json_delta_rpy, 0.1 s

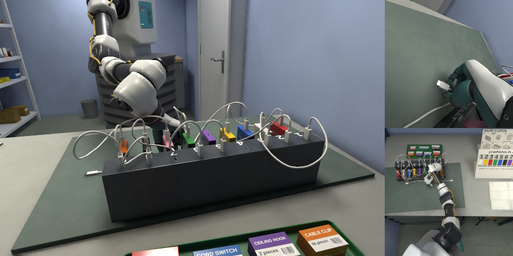R 480 -427 27, 8 -4 -100, 10 99 -3, 5, tips 15 33 123, 15 63 124, 7 43 66, -10 40 59, -21 39 53. Base. Camera 836 -881 347, -48 79 -39, 86 51 -2

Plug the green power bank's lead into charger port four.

{"arm": {"grip": 0.00, "thumb": {"thumb_x": 1.0, "thumb_y": 4.4, "thumb_z": -0.8}, "index": {"index_x": 0.6, "index_y": -4.5, "index_z": -0.8}, "middle": {"middle_x": 0.0, "middle_y": 0.0, "middle_z": -0.9}, "ring": {"ring_x": -0.9, "ring_y": 1.1, "ring_z": -0.6}}}
